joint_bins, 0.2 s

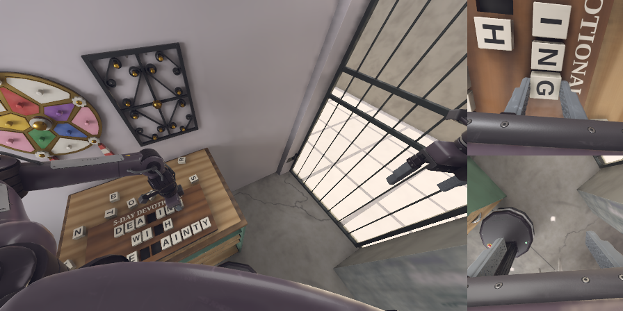R joints -5 132 3 111 -69 37 120, 402 -418 380, 0 0 -100, 0 -100 0, 110. L joints 73 67 -106 110 -62 -16 75, 372 300 59, 0 0 -100, 81 58 0, 39. Torso joints 798. Base. Camera 131 12 725, 64 10 -76, 16 -99 0

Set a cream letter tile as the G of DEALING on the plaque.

127 128 128 128 128 128 128 255 125 126 127 125 131 127 127 67 128 128 128 128
